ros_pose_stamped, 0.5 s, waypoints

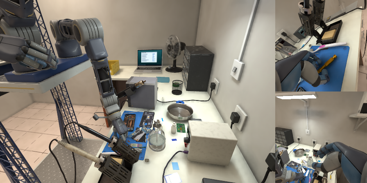R 522 -359 444, 13 71 -69, 99 -9 9, 24, tips 13 21 105, 20 58 105, 5 58 105, -9 34 55. L 596 -186 0, -9 -14 -99, -84 54 -1, 11, tips 14 -23 91, 14 -56 91, 6 -37 62, -9 -34 55. Camera 813 -630 516, -21 87 -45, 98 20 -6
right_pose: {position: {x: 0.5223, y: -0.3587, z: 0.4440}, orientation: {x: -0.668, y: -0.632, z: -0.317, w: 0.232}}
right_gripper: {position: 0.0240}
right_thumb: {thumb_x: 0.0130, thumb_y: 0.0213, thumb_z: 0.1046}
right_index: {index_x: 0.0200, index_y: 0.0580, index_z: 0.1051}
right_middle: {middle_x: 0.0051, middle_y: 0.0578, middle_z: 0.1051}
right_ring: {ring_x: -0.0085, ring_y: 0.0336, ring_z: 0.0553}
left_pose: {position: {x: 0.5959, y: -0.1864, z: 0.0003}, orientation: {x: 0.476, y: -0.875, z: 0.043, w: 0.072}}
left_gripper: {position: 0.0113}
left_thumb: {thumb_x: 0.0143, thumb_y: -0.0226, thumb_z: 0.0907}
left_index: {index_x: 0.0144, index_y: -0.0561, index_z: 0.0911}
left_middle: {middle_x: 0.0057, middle_y: -0.0368, middle_z: 0.0618}
left_ring: {ring_x: -0.0086, ring_y: -0.0341, ring_z: 0.0549}

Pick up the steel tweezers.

right_gripper: {position: 0.0239}
right_thumb: {thumb_x: 0.0130, thumb_y: 0.0214, thumb_z: 0.1046}
right_index: {index_x: 0.0201, index_y: 0.0582, index_z: 0.1051}
right_middle: {middle_x: 0.0051, middle_y: 0.0578, middle_z: 0.1052}
right_ring: {ring_x: -0.0085, ring_y: 0.0335, ring_z: 0.0549}
left_pose: {position: {x: 0.5960, y: -0.1658, z: 0.1873}, orientation: {x: 0.510, y: -0.858, z: 0.027, w: 0.047}}
left_thumb: {thumb_x: 0.0144, thumb_y: -0.0220, thumb_z: 0.0902}
left_index: {index_x: 0.0140, index_y: -0.0560, index_z: 0.0911}
left_middle: {middle_x: 0.0057, middle_y: -0.0369, middle_z: 0.0620}
left_ring: {ring_x: -0.0086, ring_y: -0.0342, ring_z: 0.0548}
